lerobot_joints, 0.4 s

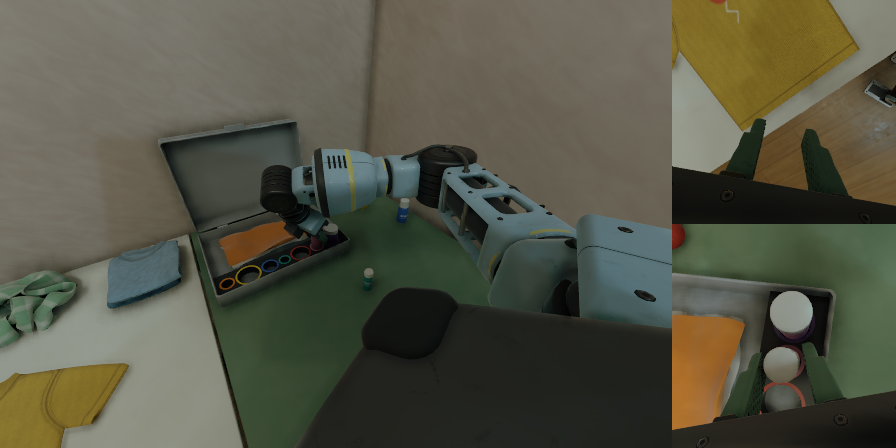R joints 116 58 -92 99 64 -103 129, 528 -438 842, 1 -47 -88, -100 -1 0, 37. L joints 131 70 -85 132 91 -92 -9, 424 296 947, 21 -1 -98, -92 -34 -19, 37. Torso joints 345. Base. Head -53 37. Camera 187 -69 1260, 48 -64 -60, -80 -60 0
{"right_j1.pos": 116.0, "right_j2.pos": 57.7, "right_j3.pos": -91.5, "right_j4.pos": 98.6, "right_j5.pos": 64.5, "right_j6.pos": -102.8, "right_j7.pos": 129.3, "right_grip.pos": 34, "left_j1.pos": 130.7, "left_j2.pos": 69.8, "left_j3.pos": -85.3, "left_j4.pos": 131.6, "left_j5.pos": 91.0, "left_j6.pos": -91.8, "left_j7.pos": -8.6, "left_grip.pos": 34, "t1.pos": 345.3, "forward.pos": 0.0, "left.pos": 0.0, "turn_left.pos": 0.0, "pan.pos": -53.1, "tilt.pos": 37.1}

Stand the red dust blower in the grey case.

{"right_j1.pos": 121.0, "right_j2.pos": 59.4, "right_j3.pos": -87.9, "right_j4.pos": 98.1, "right_j5.pos": 66.3, "right_j6.pos": -106.9, "right_j7.pos": 120.3, "right_grip.pos": 39, "left_j1.pos": 130.7, "left_j2.pos": 69.7, "left_j3.pos": -85.3, "left_j4.pos": 131.6, "left_j5.pos": 91.0, "left_j6.pos": -91.8, "left_j7.pos": -8.5, "left_grip.pos": 34, "t1.pos": 345.3, "forward.pos": 0.0, "left.pos": 0.0, "turn_left.pos": 0.0, "pan.pos": -53.0, "tilt.pos": 37.1}
